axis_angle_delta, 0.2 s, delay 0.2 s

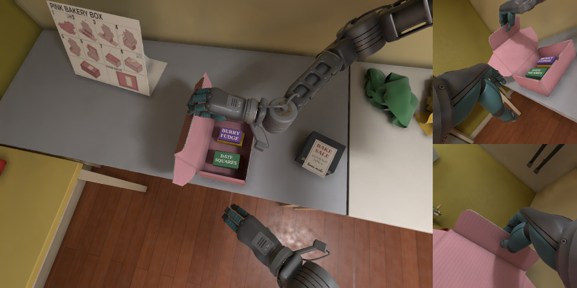R 688 42 1068, 85 -2 -52, 52 -1 85, 0, tips 14 40 123, 21 54 125, 4 53 125, -13 54 122. L 511 293 934, 32 -18 -93, -80 47 -37, 77, tips 15 -1 125, 21 -92 126, 4 -93 126, -13 -93 122. Base. Camera 541 273 1545, 14 -29 -95, -98 -18 -9

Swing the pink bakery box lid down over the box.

right position: 0.3 0.0 -4.3; rotation: -0.04 -1.00 0.00 16.5; thumb: 0.2 1.0 -0.4; index: -0.1 -0.9 -0.3; middle: 0.1 -0.8 -0.4; ring: 0.1 -0.6 -0.2
left position: -0.1 0.0 0.0; thumb: 0.0 0.0 0.0; index: 0.0 -0.1 0.0; middle: 0.0 0.1 0.0; ring: 0.0 0.1 0.0
base: 0.0 0.0 0.0
